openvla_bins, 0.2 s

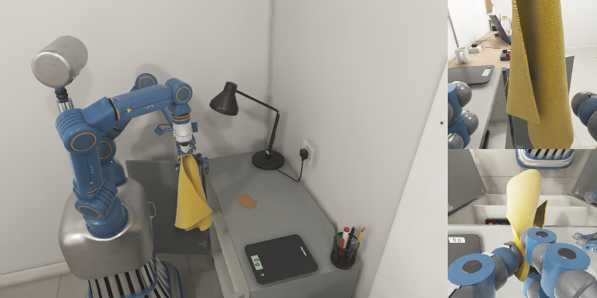R -133 5 1123, 4 85 53, -20 -51 83, 0, tips 0 -9 117, 15 8 119, -17 7 119. L -129 85 1360, 21 58 -79, -98 14 -16, 82, tips 0 53 116, 15 -51 117, -15 -51 117. Camera 1760, -4 -85 -53

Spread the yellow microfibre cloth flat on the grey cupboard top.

128 128 128 128 128 128 0 128 128 128 128 128 128 128 128 128 128 128 128 128 128 128 182 128 128 128 128 128 128 128 128 128
